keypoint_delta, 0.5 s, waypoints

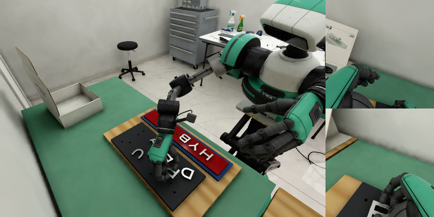R 25 513 301, 34 89 -31, -67 0 -75, 10, tips 18 29 107, 18 63 108, 6 43 66, -9 40 58, -21 40 53. L 187 268 277, -74 58 34, 40 -4 92, 96, tips 15 12 123, 21 -106 124, 4 -106 125, -13 -107 122, -28 -104 102. Camera 573, 0 62 79, 100 1 0

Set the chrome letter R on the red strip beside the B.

R514496610489499488500500504t501508496i502490495m500502498r499501498l500501499 L500500501500500499501500499
